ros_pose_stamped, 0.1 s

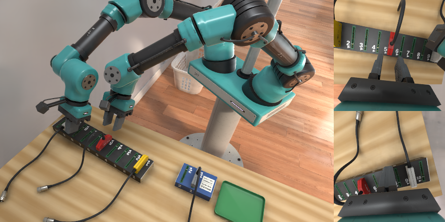R 845 -47 86, 35 10 -93, 27 -96 0, 0. L 727 12 94, 43 19 -88, 40 -92 -1, 32. Camera 939 511 693, -48 -53 -70, -80 59 10
right_pose: {position: {x: 0.8455, y: -0.0469, z: 0.0859}, orientation: {x: -0.973, y: -0.135, z: -0.184, w: 0.026}}
right_gripper: {position: 0.0000}
left_pose: {position: {x: 0.7272, y: 0.0120, z: 0.0942}, orientation: {x: -0.950, y: -0.196, z: -0.236, w: 0.053}}
left_gripper: {position: 0.0315}

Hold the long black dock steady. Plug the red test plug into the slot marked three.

right_pose: {position: {x: 0.8478, y: -0.0471, z: 0.0807}, orientation: {x: -0.973, y: -0.135, z: -0.184, w: 0.025}}
left_pose: {position: {x: 0.7291, y: 0.0130, z: 0.0901}, orientation: {x: -0.950, y: -0.195, z: -0.236, w: 0.053}}
